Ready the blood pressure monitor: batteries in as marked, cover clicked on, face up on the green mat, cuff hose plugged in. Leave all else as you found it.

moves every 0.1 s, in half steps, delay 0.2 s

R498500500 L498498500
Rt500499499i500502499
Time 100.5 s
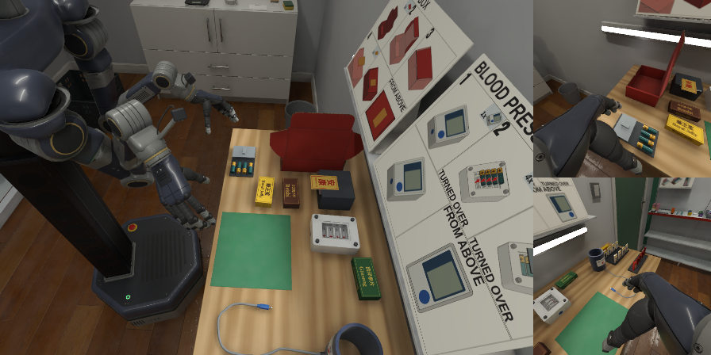C549 R470638350556582515519505402096t515488623i521606624m504606625r487607622l472604602e408663394 L466664451536581453426494433096t515512623i521394624m504394625r487393622l472396602e367672463

Rt500492497i500509496m500505498r500503499
R498498498t499485492i500515491m500514492r500509495l499505497 L498500498
Rt501480487i500522485m500516489r500515490l499511492
Rt501483486m500515488r500517488l498517485
Rt500490490i500510491r500511491
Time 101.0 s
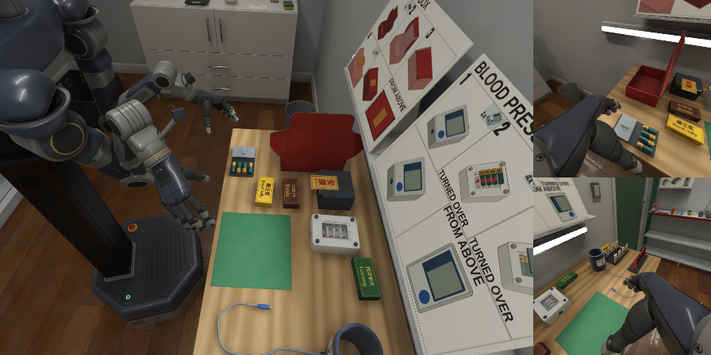C549 R470638350556582515519505402096t515480620i521613621m504612623r487610620l472605602e408663394 L466664451536581453426494433096t515512623i521394624m504394625r487393622l472396602e367672463

Rm500508494r500507494
Rr500506495l500504495
Ri500501499l499504495
Lm500502500
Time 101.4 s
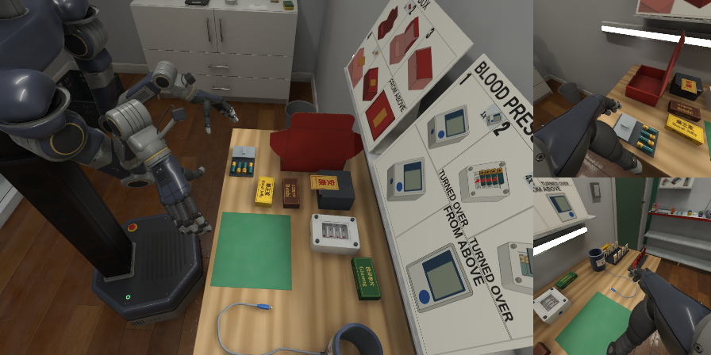C549 R470638350556582515519505402096t515464606i521629608m504628610r487626608l470621589e409663394 L466664451536581453426494433096t515512623i521394624m504394625r487393622l472396602e367672463

Li498500500m500519499r500511501l500502501
Li496500500m500544485r500542494l502524507
Li495500500m502555462r502563467l506554496
Lm502540457r503550448l507561468
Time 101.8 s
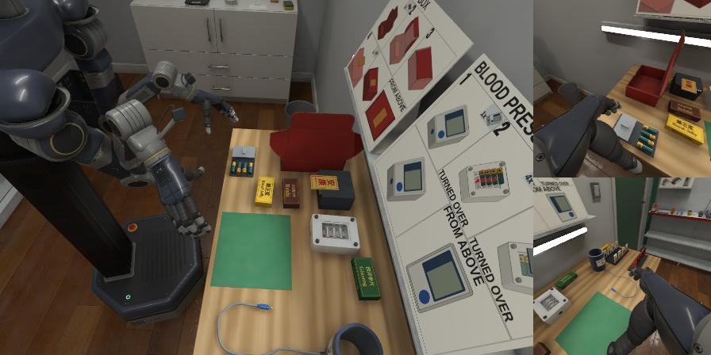C549 R470638350556582515519505402096t515464606i521630607m504630609r487631604l470623586e408663394 L466664451536581453426494433096t515512623i521394624m504400625r487396622l472396603e367672463

Li498500500m502517469l505538455
Ll501511465
Lm500501494l500500486
Rt500501501i500498501m500498501r500499501l501500500 Lt500499500i500501500m500500496r500500495l500499494
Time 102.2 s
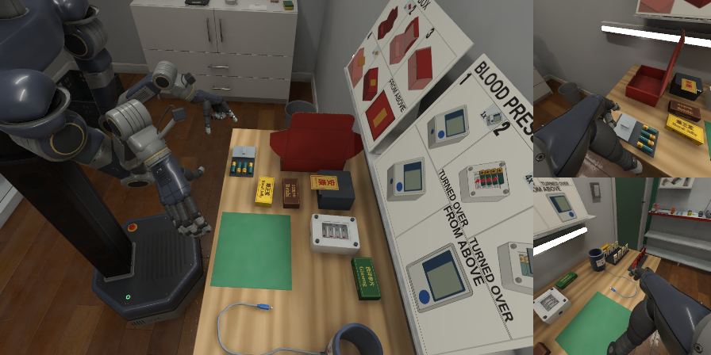C549 R470638350556582515519505402096t515464606i521630607m504630609r487631604l470624585e408663394 L466664451536581453426494433071t515512623i516396624m506456581r490460575l479462576e367672463

R503504504496492501500t500508507i500490508m500490508r500490508l502495506 L496500501502496500500t500491501i500509501
R510508511490478503500t500512510i500488510m500487510r500487510 L492502499502492502500t500487501i500512501
R517512518485464506500i500490508m500492506l501495505 L486504498503488504500t500492501i500508501
R522518523479454507500t500506505m500495503l501495504 L482506499505484503500t500494500i500506500
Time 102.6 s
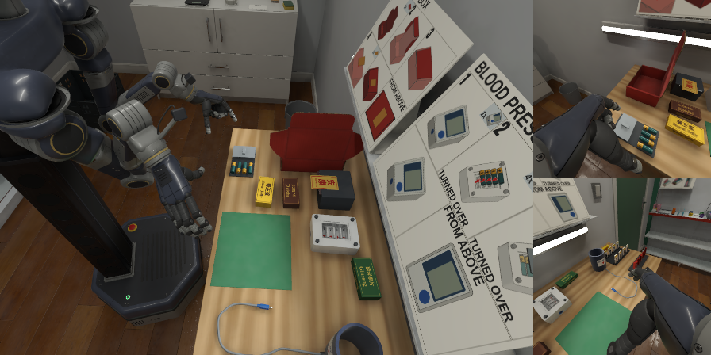C549 R470638350555582515521504402096t515466608i521627609m504627611r487628607l470622587e408664393 L466665451536581454427494432067t515509624i516398625m506456575r490460567l478462560e367672463

R524520527477448505500t500499500m500499500l500496503 L480510499507480505500t500496501i500505501m500500499
R526520529477446505500t500505502i500494502m500496501l500498502 L477512497507478507500t500488501i500512501m500500497r500499498l501499498
R527522531474446504500t500499499i500499500m500499501 L475516497507476507500t500496500i500504500m500500499r500499500l500500499
R527526531474446502500t500501501i500501500m500500501 L476518499507474509500t500492500i500508500m500500498r500499498l500500498
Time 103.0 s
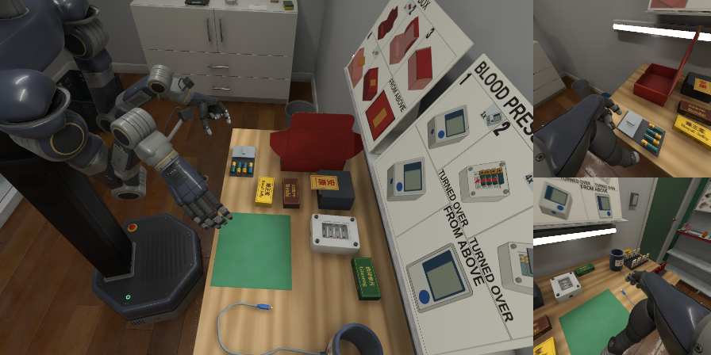C549 R475642355545587519552492415096t515476617i521617617m504618618r487618614l472615594e403668384 L462666451539584461436494423051t515499624i516409625m506456574r490460566l478461560e365672464

R525526531476446499500t500504502i500498501m500499501 L474518500507474509500t500504499i500494499m500500502r500500501l500500501
R525526531475446497500t500499500i500501500m500501500 L475520497507476509500
R525526531475446496500t500499499 L475522497507476509500
R525528531477446495500i500503499m500501500 L476524499507474509500
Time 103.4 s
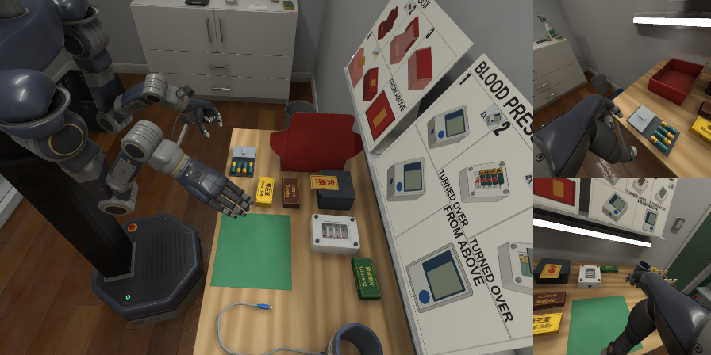C549 R481648362534592518582480447096t515478618i521615618m504617619r487618615l472615594e398671374 L457670451540588474452495412040t515491625i516416626m506456573r490459565l479461558e366672465

R525530531477446493500 L476524499505474509500t500501500
R525532531476444489500 L478524499505476507500
R525532531478444487500 L480524499505480507500
R522532529480446487500 L482520501503484508500
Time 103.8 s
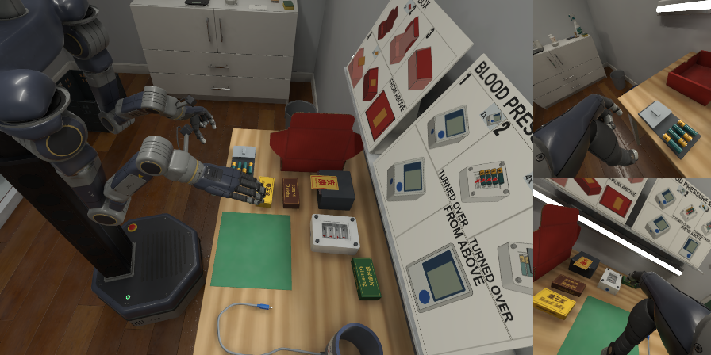C549 R486655369530594513595471490096t515477617i521617618m504618619r487618615l472615594e394672367 L452676452538591486471498404048t515496624i516410625m506456574r490460566l479461560e368672465

R522534529480448485500 L486516500503486506500
R522534529480448485500 L488514500503488504500
R520530525484454486500 L492508499
R515522520488466488500 L496502501500498502500
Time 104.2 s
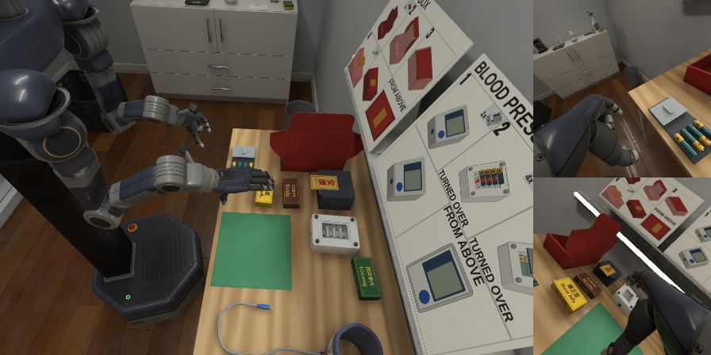C549 R492663375534593511586464535096t515477617i521617618m504617619r487618615l472615594e394672365 L448681452535593494484500401049t515497624i516410625m506456574r490460566l479461560e370672465

R508512511493478491500
hold
hold
hold
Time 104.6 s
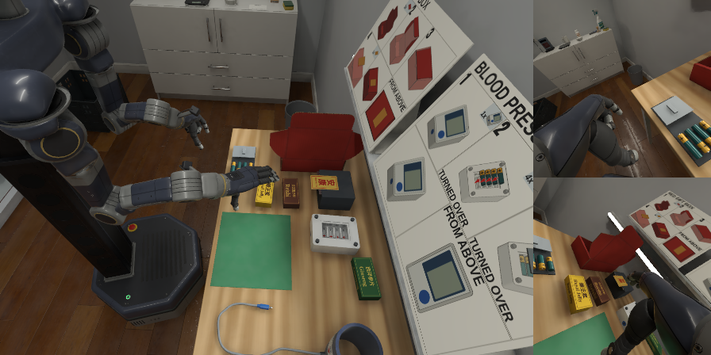C549 R496668380539591512570462561096t515477617i521617618m504617619r487618615l472615594e397671368 L447682452534594496487500401049t515497624i516410625m506456574r490460566l479461560e370672465

hold
hold
R496500501498500500500
hold
hold
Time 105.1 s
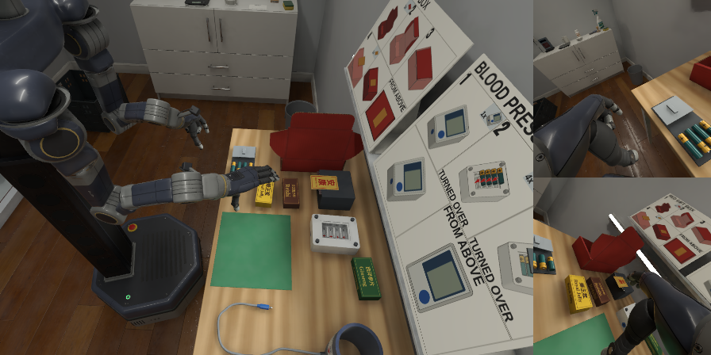C549 R496668380539591512569462561096t515477617i521617618m504617619r487618615l472615594e397671369 L447682452534594496487500401049t515497624i516410625m506456574r490460566l479461560e370672465

hold
B503497501
B510489504
R500500498 B520479508
B529470512
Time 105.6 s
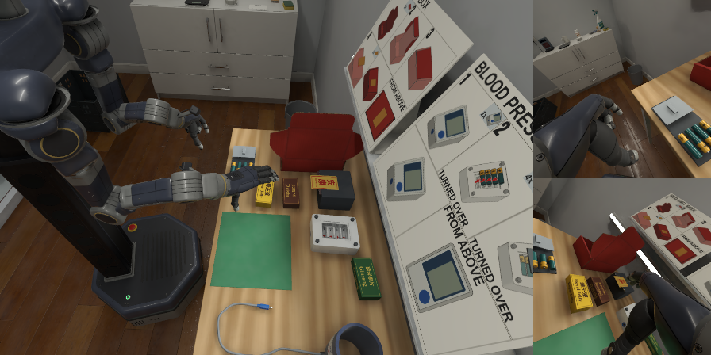C549 R496668380539591511569463562096t515477617i521617618m504617619r487618615l472615594e397671368 L448682452534594496488500401049t515497624i516410625m506456574r490460566l479461560e371672465

B536464514
B540460515
B540459515
B538461515
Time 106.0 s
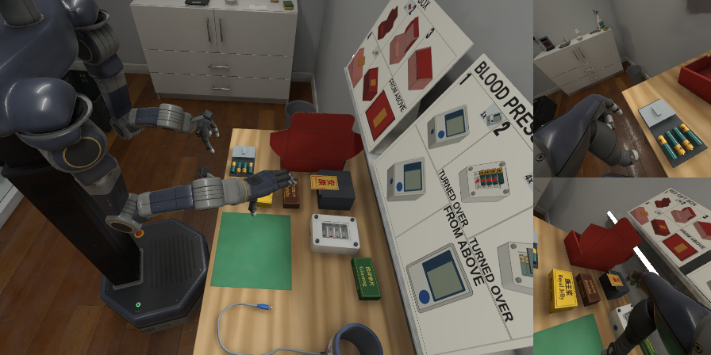C549 R512668375539591513567462564096t515477617i521617618m504617619r487618615l472615594e413671360 L461682445534594497491500400049t515497624i516410625m506456574r490460566l479461560e383672456

R494496501500500500500 B533466514
B526474511
B517483506
R493496505 B507492502
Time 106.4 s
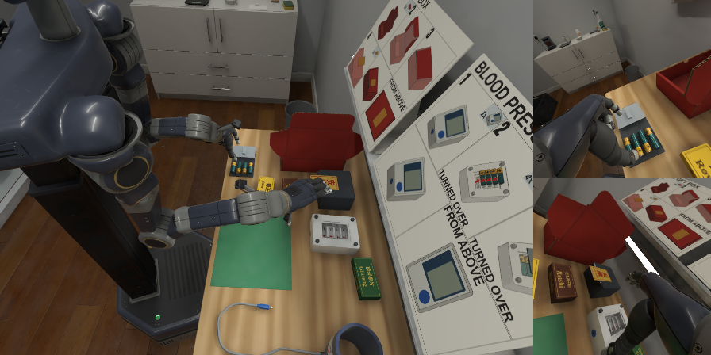C549 R534668369538591515564463567096t515477617i521617618m504617619r487618615l472615594e436671350 L480682437534594499496500400049t515497624i516410625m506456574r490460566l479461560e401672444

hold
hold
hold
hold
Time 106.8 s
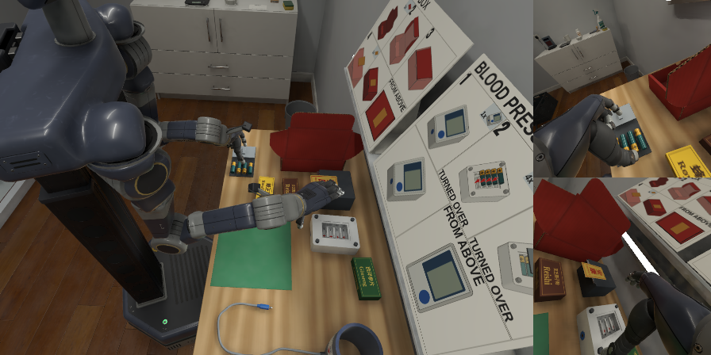C549 R540668367538591515564463568096t515477617i521617618m504617619r487618615l472615594e442672347 L485682435534594499497500400049t515497624i516410625m506456574r490460566l479461560e406672441

hold
hold
hold
hold
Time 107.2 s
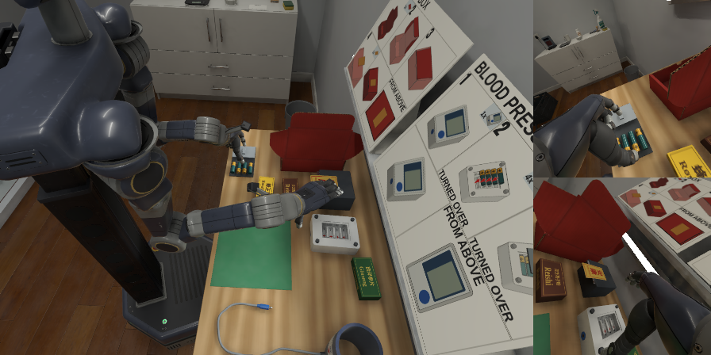C549 R540668367538591515564463567096t515477617i521617618m504617619r487618615l472615594e442671347 L485682435534594499497500400049t515497624i516410625m506456574r490460566l479461560e406672441

hold
R508512497496488499500 L500510500
R519524493492474499500 L500522500
R529532492490464501500 L500532500
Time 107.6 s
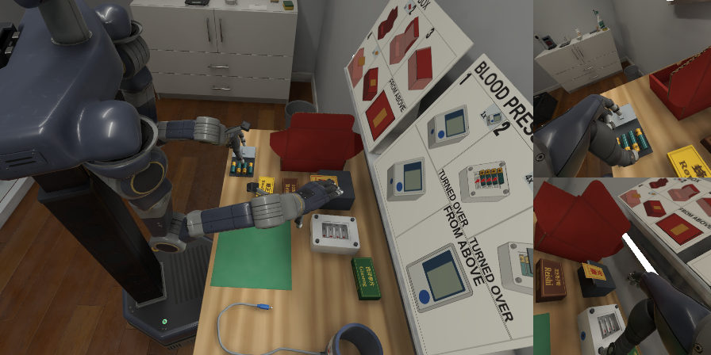C549 R540668367538591515564463568096t515477617i521617618m504617619r487618615l472615594e442671347 L484682435534594499497500400049t515497624i516410625m506456574r490460566l479461560e406672441

R535536491488456504500 L500536500
R537534493487452510500 L500534500
R539530492488454518500 L500532498
R539526490491458523500 L498528498
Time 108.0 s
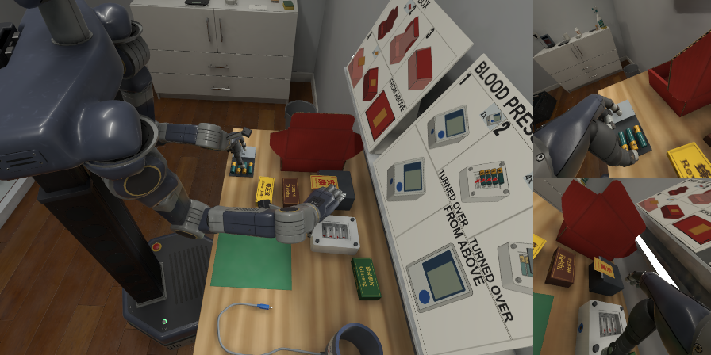C549 R545674366534593517548468582096t515477617i521617618m504617619r487618615l472615594e457668357 L485687435534594499497500400049t515497624i516410625m506456574r490460566l479461560e403672441

R535522491494462525500 L498520500
R527516494495468521500 L498510500
R518512497496478515500
R508506499497490507500
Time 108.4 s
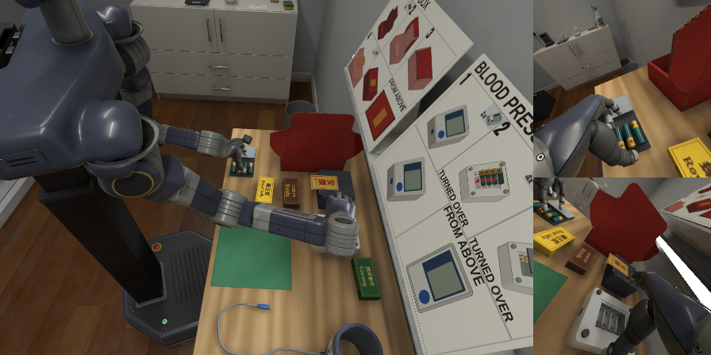C549 R554682364510598519517480596096t515477617i521617618m504617619r487618615l472615594e482657357 L485695435534594499497500400049t515497624i516410625m506456574r490460566l479461560e401672442

hold
R498498500500500500500
L498500500
hold
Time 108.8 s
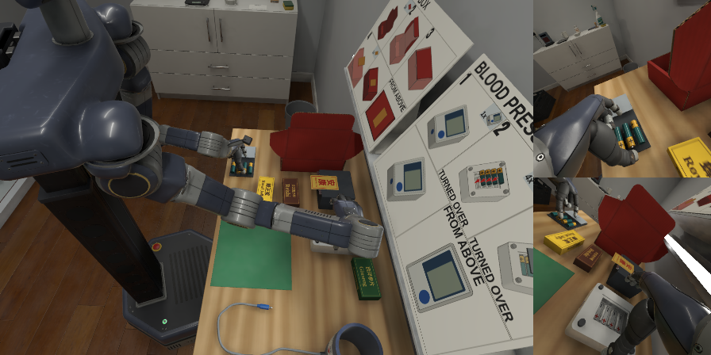C549 R556684363501598517508483598096t515477617i521617618m504617619r487618615l472615594e489653355 L485695435534594499497500400049t515497624i516410625m506456574r490460566l479461560e401671442

R498502502
R496518503
R496536501500500498500
R498544500
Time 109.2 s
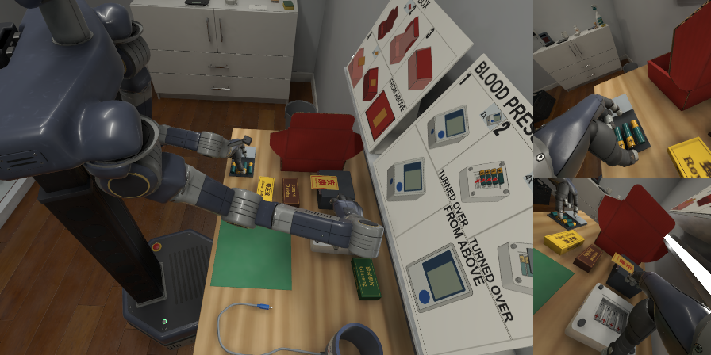C549 R556684363501598517508483598096t515477617i521617618m504617619r487618615l472615594e489653354 L485695435534594499497500400049t515497624i516410625m506456574r490460566l479461560e401671442

R498546500
R498542500
R498534500
R498518500
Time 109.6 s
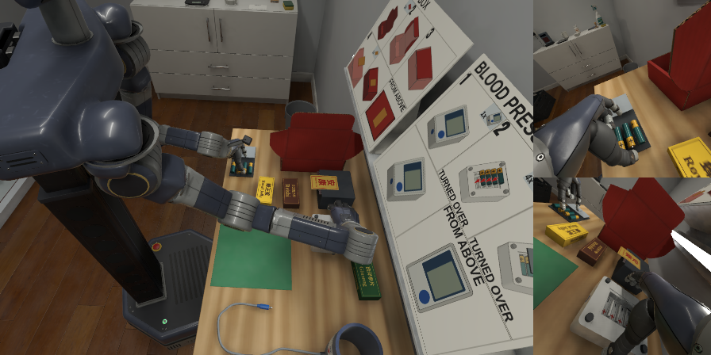C549 R556694363502598517508483598096t515477617i521617618m504617619r487618615l472615594e487655353 L485695435534594499497500400049t515497624i516410625m506456574r490460566l479461560e401671442

hold
hold
hold
hold
hold
